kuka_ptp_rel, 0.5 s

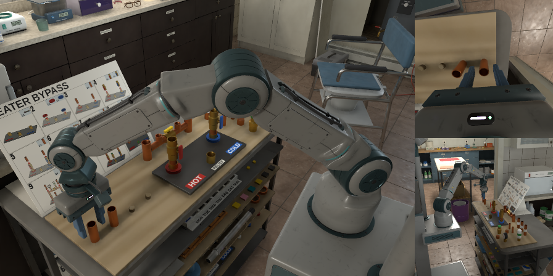R joints -45 47 -14 75 12 60 36, 552 375 61, -1 0 -100, 10 99 0, 42. Torso joints 430. Base. Camera 55 705 696, 41 -71 -58, -86 -51 2

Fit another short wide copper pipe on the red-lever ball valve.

PTP_REL {A1 -0.05, A2 0.64, A3 0.06, A4 0.54, A5 0.11, A6 -1.36, A7 0.18}
